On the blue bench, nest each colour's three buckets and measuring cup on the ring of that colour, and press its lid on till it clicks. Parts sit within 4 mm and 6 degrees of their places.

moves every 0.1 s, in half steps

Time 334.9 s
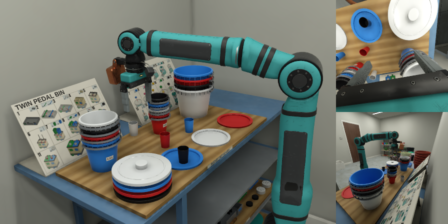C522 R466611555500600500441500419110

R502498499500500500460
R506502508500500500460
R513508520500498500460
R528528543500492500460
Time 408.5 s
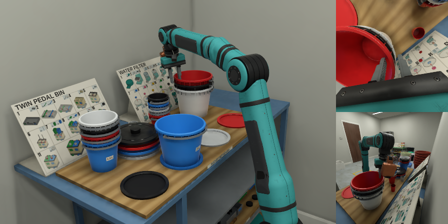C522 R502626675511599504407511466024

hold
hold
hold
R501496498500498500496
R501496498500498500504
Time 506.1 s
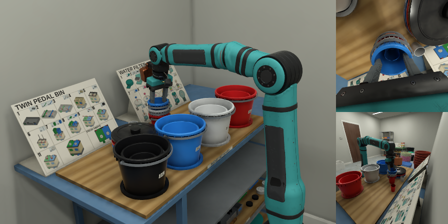C522 R480637629489598515420500440055

R502462499
R501446498
R501426498
R501412498
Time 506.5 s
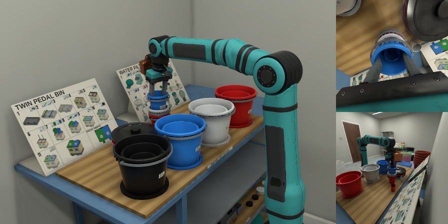C522 R480627629489598515420500440055

R502404494500498500500
R505402491500496500500
R508410479500494500500
R511420466500492500500
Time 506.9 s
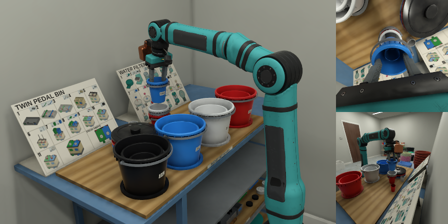C522 R481611628489598514422500438055

R519434447500490500500
R523442430500490500500
R529456417498490499500
R531468409498488499500
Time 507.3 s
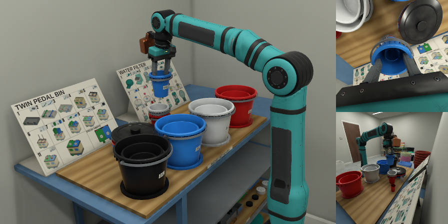C522 R485601615488598513426500433055

R532480405500488500500
R533488401500488500500
R536494400500488500500
R535498402498488499500
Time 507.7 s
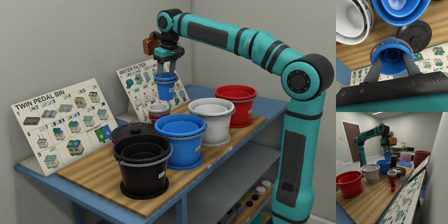C522 R492600598487598513431500427055

R535502402498488499500
R533502401500490500500
R533504401499490502500
R535504404499490502500
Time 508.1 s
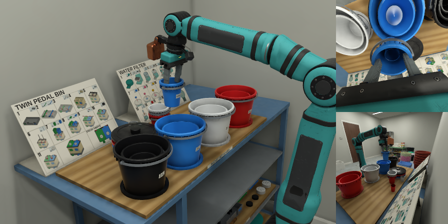C522 R498600581486598512436500423055

R533506410498490499500
R529506419498492499500
R522506435
R518506451
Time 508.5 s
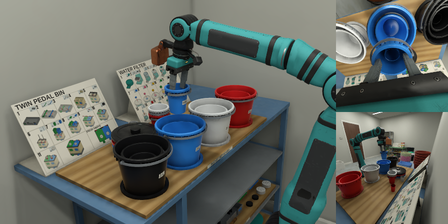C522 R502602568486598511439500420055

R513504466
R510504478
R505502489
R504500495
